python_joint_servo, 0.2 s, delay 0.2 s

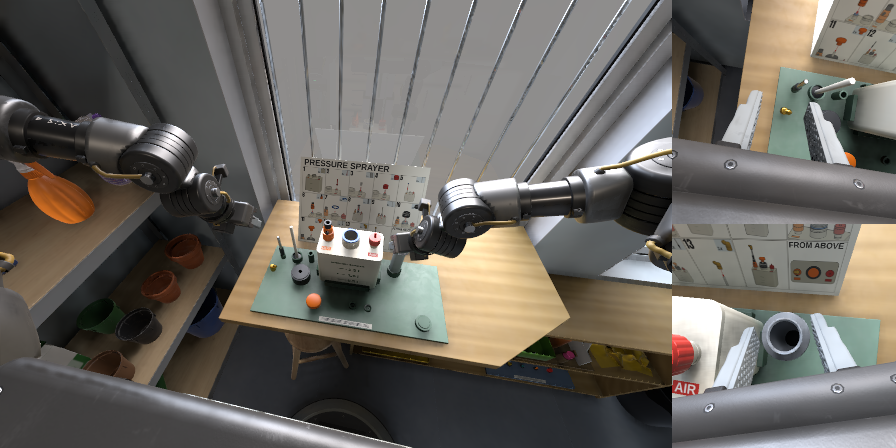R joints 96 20 -116 111 -54 -35 -23, 570 -99 157, 53 17 -83, 31 -95 0, 52. L joints 116 50 -126 132 -60 -27 -16, 507 318 236, 51 -1 -86, -2 -100 0, 43. Torso joints 790. Base. Camera 128 14 686, 67 12 -73, 18 -98 0
right.servo_j([1.679, 0.345, -2.019, 1.940, -0.937, -0.605, -0.395])
right.gripper.move(0.052)
left.servo_j([2.032, 0.869, -2.191, 2.304, -1.051, -0.470, -0.272])
left.gripper.move(0.043)
torso.move(0.790)
base.move(0.000, 0.000, 0.000)

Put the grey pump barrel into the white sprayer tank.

right.servo_j([1.681, 0.345, -2.018, 1.939, -0.938, -0.603, -0.396])
right.gripper.move(0.012)
